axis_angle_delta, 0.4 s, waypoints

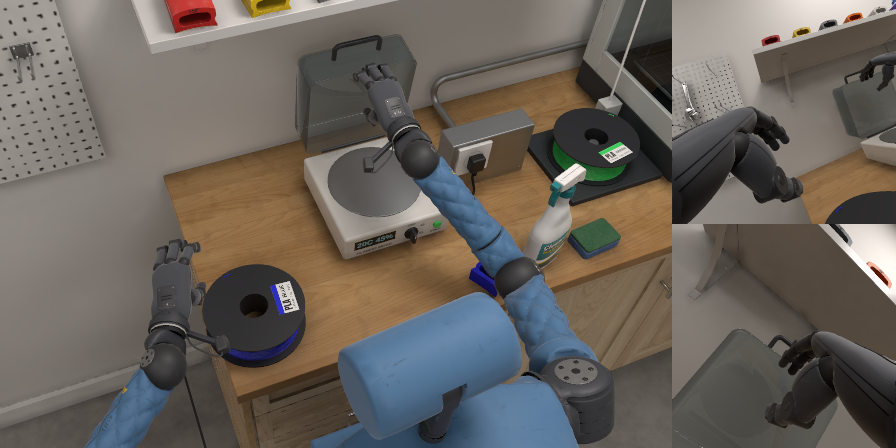R 793 -209 286, 85 0 -53, 53 0 85, 54, tips 16 11 123, 27 82 124, 6 82 125, -16 82 121. L 557 218 198, 67 -41 -62, -68 2 -73, 54, tips 17 -12 124, 27 -82 125, 6 -82 124, -16 -82 121. Camera -227 277 1247, 58 -25 -77, -37 -93 2

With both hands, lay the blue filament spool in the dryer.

right position: 6.8 0.0 0.2; rotation: 0.01 -0.94 0.33 0.1; gripper: 5.5; thumb: 0.1 0.0 0.0; index: 0.0 0.0 0.0; middle: 0.0 0.0 0.0; ring: 0.0 0.0 0.0
left position: -2.0 3.3 -4.5; rotation: 0.64 -0.63 -0.44 24.6; gripper: 5.4; thumb: 0.0 0.0 0.0; index: 0.0 0.0 0.0; middle: 0.0 0.0 0.1; ring: 0.0 0.0 0.0
